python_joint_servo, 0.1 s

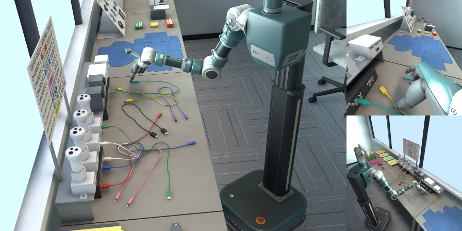R joints 3 26 41 86 -18 -75 95, 358 -680 86, 41 -28 -87, -57 -82 0, 59, tips 15 -3 124, 15 99 125, 7 44 75, -10 40 66, -21 39 60. Torso joints 735. Base. Camera 1246 1087 1168, -45 -69 -57, -82 57 -5
arm.servo_j([0.047, 0.447, 0.709, 1.508, -0.318, -1.317, 1.660])
arm.gripper.move(0.059)
arm.move_thumb(0.015, -0.003, 0.124)
arm.move_index(0.015, 0.099, 0.125)
arm.move_middle(0.007, 0.044, 0.075)
arm.move_ring(-0.010, 0.040, 0.066)
arm.move_little(-0.021, 0.039, 0.060)
torso.move(0.735)
base.move(0.000, 0.000, 0.000)

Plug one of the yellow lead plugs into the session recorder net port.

arm.servo_j([0.142, 0.454, 0.670, 1.416, -0.409, -1.365, 1.739])
arm.gripper.move(0.042)
arm.move_thumb(0.015, 0.010, 0.124)
arm.move_index(0.015, 0.087, 0.125)
arm.move_ring(-0.010, 0.041, 0.066)
arm.move_little(-0.021, 0.039, 0.059)
